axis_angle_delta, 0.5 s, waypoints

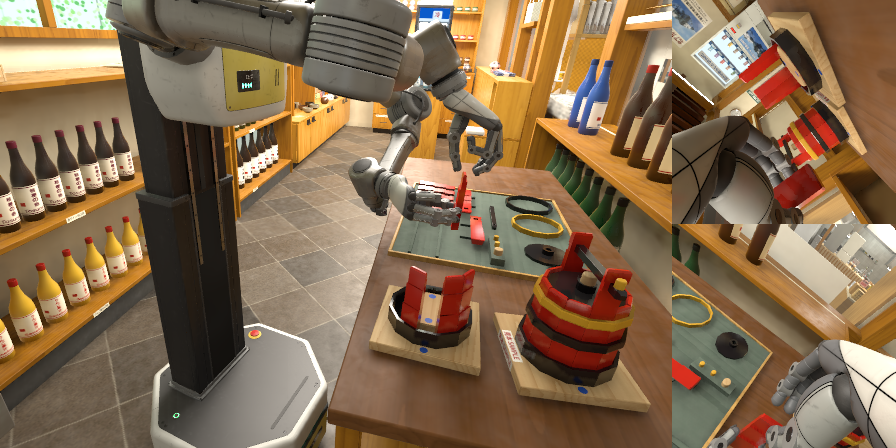R 574 62 1049, -3 -2 -100, 98 18 -4, 21, tips 15 32 134, 25 69 136, 7 69 135, -11 44 71. L 561 55 951, 98 17 -1, -17 98 0, 26, tips 15 -26 134, 26 -69 135, 7 -68 136, -11 -47 60. Base. Camera 641 -735 1267, -36 83 -43, 91 42 4

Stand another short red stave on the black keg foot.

right position: -0.1 0.1 -3.1; rotation: -0.69 0.29 0.66 0.6; gripper: 0.6; thumb: 0.1 0.8 0.0; index: 0.0 -1.0 0.0; middle: 0.0 -0.7 0.0; ring: 0.0 0.0 0.0
left position: 0.0 0.0 0.0; gripper: 1.1; thumb: 0.2 -1.8 -0.4; index: -0.1 0.7 -0.2; middle: 0.0 1.0 -0.4; ring: 0.0 0.1 0.0
base: 0.0 0.0 0.0
